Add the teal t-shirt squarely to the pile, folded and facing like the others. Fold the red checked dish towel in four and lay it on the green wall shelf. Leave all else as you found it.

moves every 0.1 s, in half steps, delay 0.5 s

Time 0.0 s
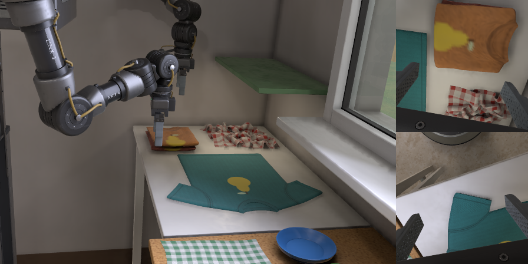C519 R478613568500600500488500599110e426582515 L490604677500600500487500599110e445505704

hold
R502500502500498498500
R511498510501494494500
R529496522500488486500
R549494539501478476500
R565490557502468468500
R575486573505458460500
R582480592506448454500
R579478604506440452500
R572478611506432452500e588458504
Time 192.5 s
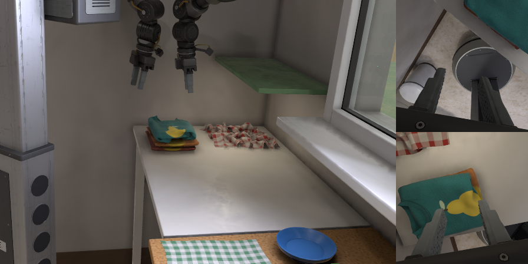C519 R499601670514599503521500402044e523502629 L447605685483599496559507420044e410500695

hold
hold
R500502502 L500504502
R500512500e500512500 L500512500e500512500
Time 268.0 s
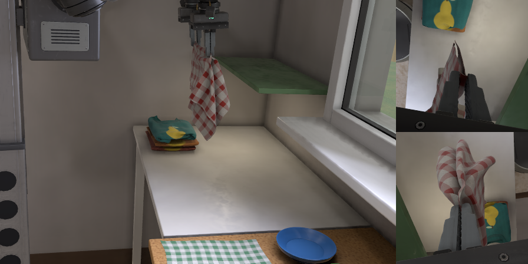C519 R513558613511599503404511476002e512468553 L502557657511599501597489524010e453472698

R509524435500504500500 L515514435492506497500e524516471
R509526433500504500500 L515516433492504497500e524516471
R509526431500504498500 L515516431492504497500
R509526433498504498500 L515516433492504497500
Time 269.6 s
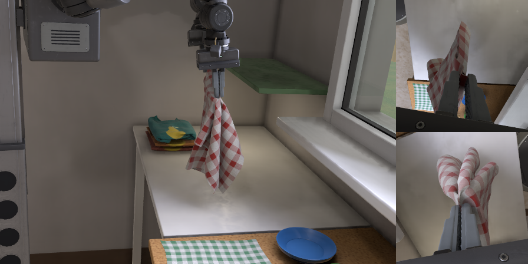C519 R520578561513599502402513485002e521482507 L513570606516596479598487514010e472486672

R508528453e486520454 L510518455
R507526461498502500500 L509518461496502499500
R502526482 L504514482
R499524508496502499500 L499512508
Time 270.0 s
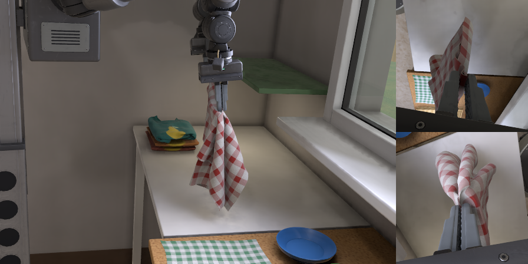C519 R522585548514599502402514487002e518490492 L516575592516595475598487513010e475491660

R497524526 L497512526
R496524532494502499500 L498512532
R496526530 L496512532
R496530528494500499500 L496514528
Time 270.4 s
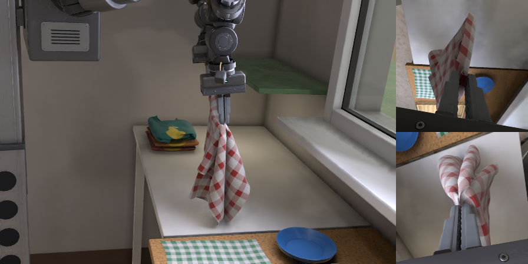C519 R523590540513599502402514487002e516493485 L518578584517594472598486513010e477494655

R496532528 L497516526
R494534527494500499500 L496516528
R496534530 L496518532
R496534532496502497500 L496520532
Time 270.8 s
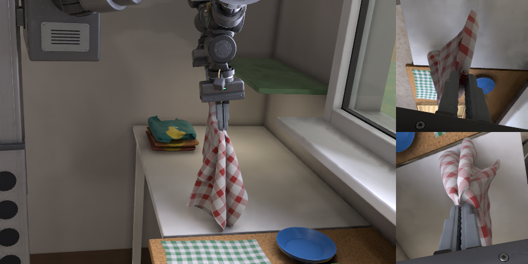C519 R523595544514599499402514488002e521496494 L517581587517594471598486512010e477497659

R496536532496502499500e512522558 L496522532
R494538531496500499500 L496522532
R494540531496500499500 L496524532
R494540531 L495526534
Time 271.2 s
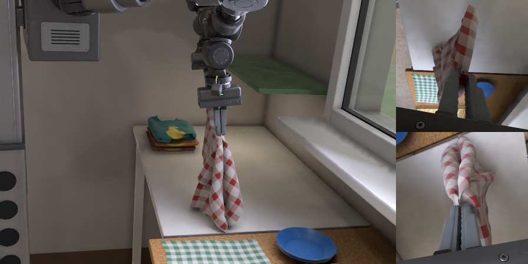C519 R522601549514599497402513487002e523500502 L517584591517594471598486512010e476499662

R495540534 L497526536
R495542534 L495528536
R496544532 L495530536
R496546532 L495532536e493514525
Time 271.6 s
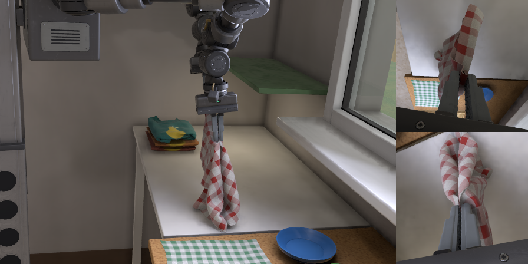C519 R521609557514599494402514487002e526506515 L516589597517594471598486512010e476503668

R496548532498500502500 L495534536502500500500
R496548532e496536548 L495536536
R496548532 L497536536504498503500
R496550532498500502500 L497536536504498503500
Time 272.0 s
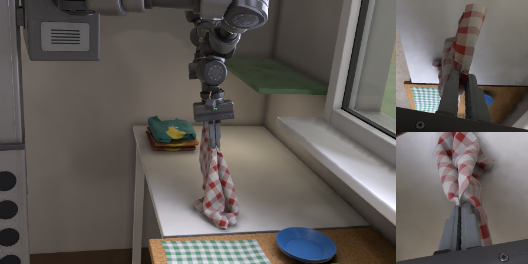C519 R520617564515599494402514488002e527512523 L515595603517594471598486512010e475507673

R494550531 L495536536504498503500
R494548529 L495536536504500503500
R496544530498500502500 L495536538506500503500
R496544532 L495536540506500503500
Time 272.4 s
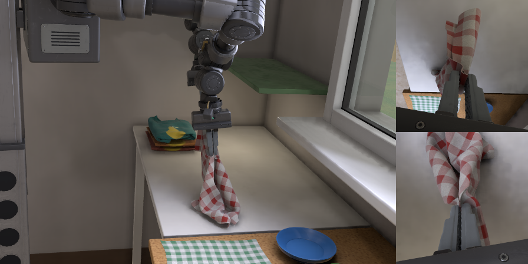C519 R520625571514599494402513487002e527519532 L514603609516595472598487512010e474511676

R496542532500502502500 L497536540506498503500
R496540532502500502500 L496538542506498503500
R496538530504500503500 L494546548508498503500
R496536530506500503500 L493550552510500503500
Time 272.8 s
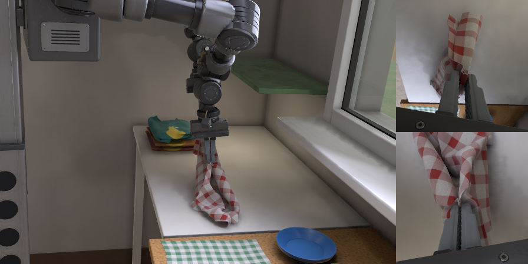C519 R519634577513599493402512487002e525526537 L514610614515595474599488513010e473514678

R496534530507500505500e490524513 L493556552511500506500
R496532530507500505500e490522511 L495558552511498506500
R496528528506500503500e490520513 L494556548512498504500
R496522528504500503500e490518515 L494554546512498504500
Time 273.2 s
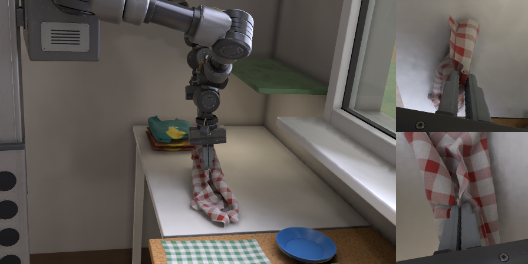C519 R518642585511599494401510487002e522534545 L513619622513597478599490513010e472520680

R497518526e489516519 L494550542510500503500
R497514526502500502500e491510521 L495548538510500503500
R497512524502500502500 L495546534510500503500
R497512522499500504500 L496546530510500503500
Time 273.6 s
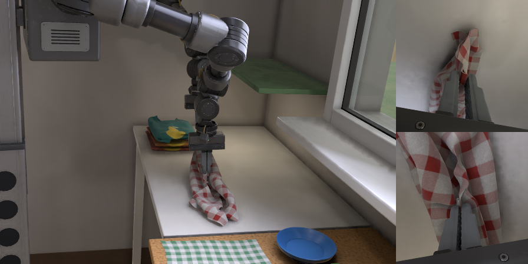C519 R517648590508600498401508488002e521538547 L512629631510598484599492513010e471525680

R495510520 L496546528510500503500e494538485
R498508518500500502500 L495546524508500503500
R498506518500500502500 L495542522508498503500
R498504516500500502500 L498538518508498501500
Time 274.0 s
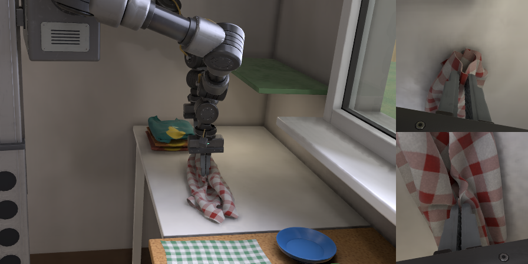C519 R516652596506600501401506488002e518541551 L511641640507599492599494512010e471532678

L499524510506500501500
hold
L500500502
hold
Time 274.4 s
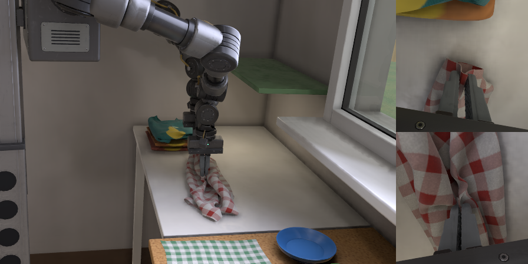C519 R516654600505600500401505488002e517543555 L510649645504600497599496512010e470538675

hold
hold
R500498500500500500514 L500498500500500500512
R500494500500500500528 L500496500500500500526
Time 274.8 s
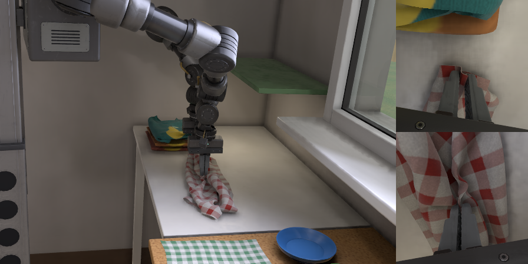C519 R516655602504600500401504488002e516543556 L510654647503600500599497512010e470542672

R500488500 L500488500
R500480500500500500519 L500482500500500500538
R500462500 L500470500498500500500
R500444498 L498460498494498499500
R503438492 L498452498492498497500
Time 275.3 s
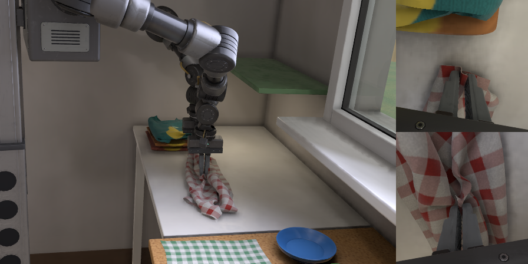C519 R516654602504600500401504487018e516543556 L510654647503600500599497512012e470542672

R504444486 L496450497490498497500
R503462480 L499454496490498497500
R504478472500502502500e514474474 L499458496488498496500
R506488456500504502500 L499466494486498496500
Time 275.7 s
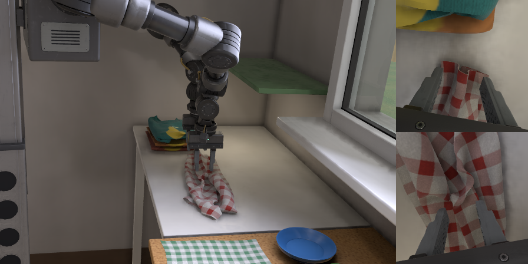C519 R516649602504600500401504487037e517541555 L510650648504600500599496513050e470540674

R508492443500506502500 L497470494484498496500
R508492428500508502500 L495474491484498496500
R509492418499508504500 L495474489482498496500
R510494409499510504500 L496474487481496493500
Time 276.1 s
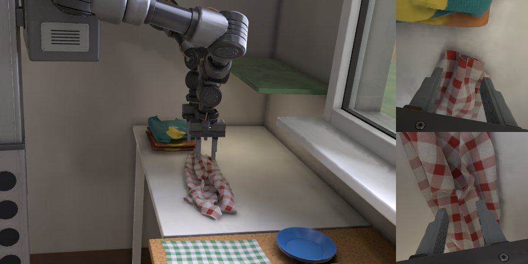C519 R516639598504600500401504488037e522532550 L509639647507599492599495515050e468532684

R511496405499512504500e508486410 L496474483479496493500e476494541
R511498407500512502500e504488412 L494478483479496493500
R510498411500510502500e499490415 L494480481479496493500
R509500416500510502500e497490421 L493482479477496493500
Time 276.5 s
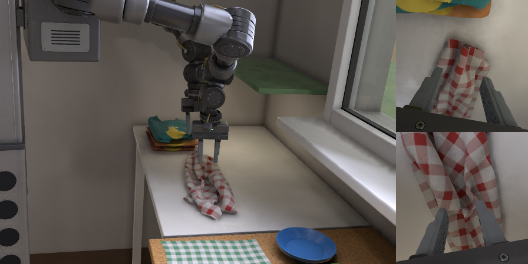C519 R518638587503600500400503492037e524530541 L509634646509598484598493517050e466530690

R508502424500510502500 L493482479477496493500
R507508430500510500500 L495484477475496493500
R509516437500510500500e483520429 L493486477475496493500
R507522436500508500500e481526435 L493490477477496493500
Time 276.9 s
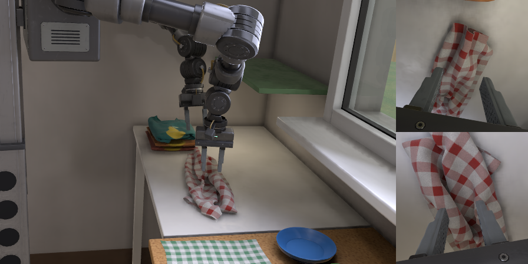C519 R520637568501600500400501500037e526528524 L508629642514594470598491520050e461529698

R506526440500508500500 L493490477477496491500
R505526446500508500500 L495492477477496491500
R504524452500508500500 L494494483479496493500
R502514472 L495498489
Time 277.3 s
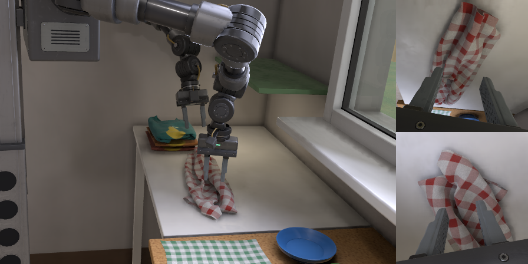C519 R522638552500600500400500507037e523528505 L506626637521586454596490525050e454533706

R502506488 L499500496
hold
hold
hold
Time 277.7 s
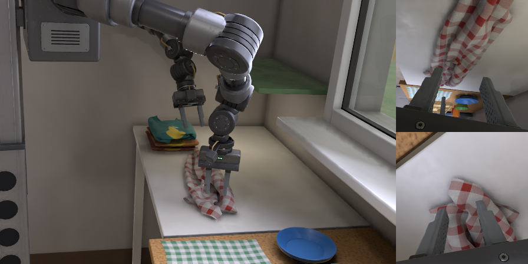C519 R523643541500600500401500513037e520532495 L505624633526577442595489529050e448538711

R498504502500492500506 L501500492502500500500
R498508502500484500500 L504502484504500501500
R498516500500478500500 L505504478506500501500
R500522500500478500500 L507506479508500501500
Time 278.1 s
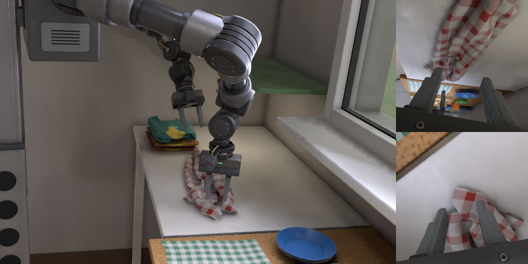C519 R523644539500600500401500513037e519532494 L505624632527576441595490530050e447539711

R498528500500482500500 L507506475510500501500
R498532502500484500500e493530505 L507506475510500501500
R498534502e492532503 L505506475510500503500
R500538500500494500500e491532505 L505504476508500503500
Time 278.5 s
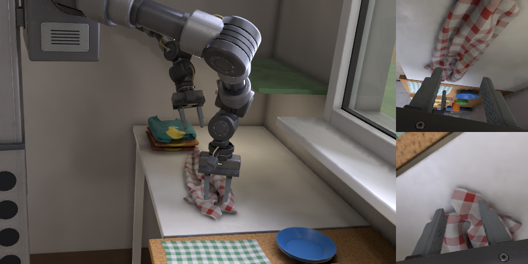C519 R523646539500600500400500504043e520533495 L506625630527578443595489530050e449539709

R500540500e494528511 L505504476508500501500
R500538500 L507504481508500501500
R500524500 L504504488
hold
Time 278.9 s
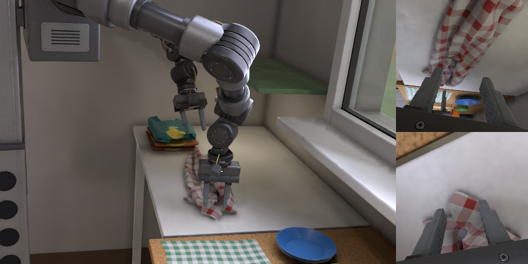C519 R523651539499600500400499494043e519536496 L507626626526581447595488529050e453539705

hold
hold
hold
hold
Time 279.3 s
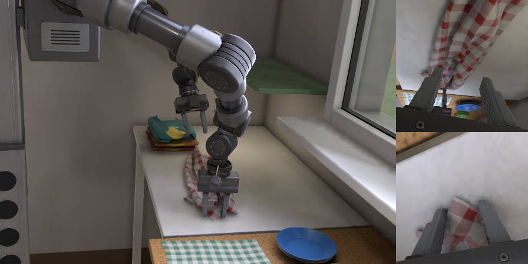C519 R523659540499600500400499492044e518543499 L508627621525584452595488528050e458538699

hold
L502500500
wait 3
R498504500500500498492
hold
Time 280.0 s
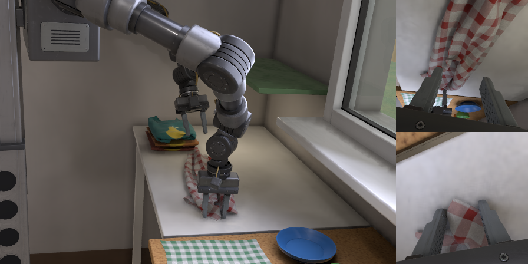C519 R523659539499600500400499492043e518543498 L508627621525584452595488528050e458538699

hold
hold
hold
hold
R502504498498500500493
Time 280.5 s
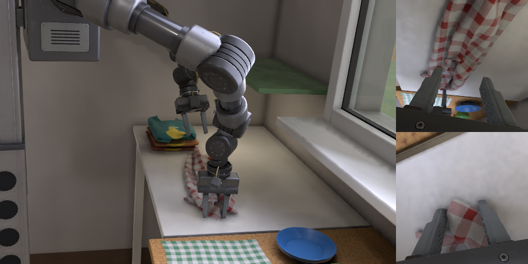C519 R523659539500600500400500492043e518543498 L508627621525584452595488528050e458538698

hold
hold
hold
R500504500500502498493
hold
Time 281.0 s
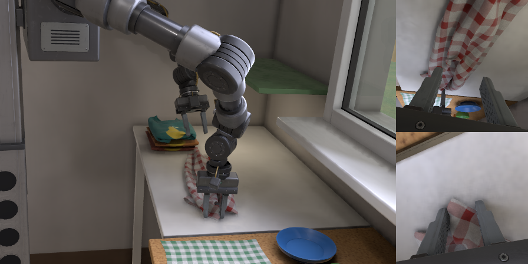C519 R522659539499600500400499492029e518543498 L508627621525584452595488528050e458538698

hold
hold
R500504500500500500493
hold
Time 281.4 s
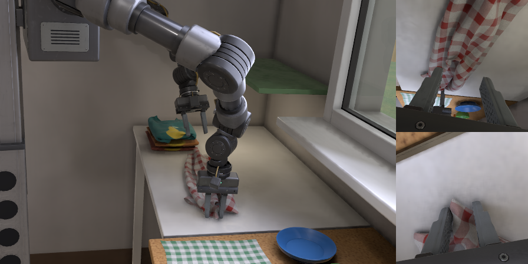C519 R522659539499600500400499492023e518543499 L508627621525584452595488528050e458538698

R502504498
hold
R502504498500500500493
hold
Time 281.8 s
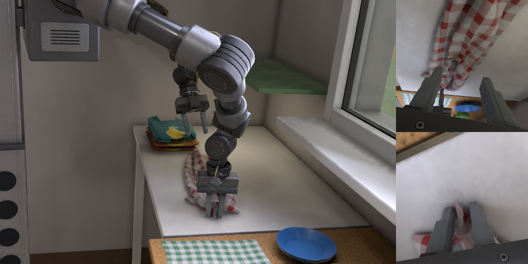C519 R522659539500600500400500493016e518543498 L508627621525584452595488528050e458538698

hold
hold
R500504500498500498495
hold
hold
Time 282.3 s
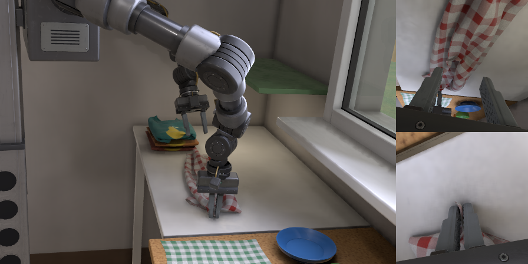C519 R523659539499600500400499493007e518543498 L508627621525584452595488528050e458538698

hold
hold
hold
hold
hold
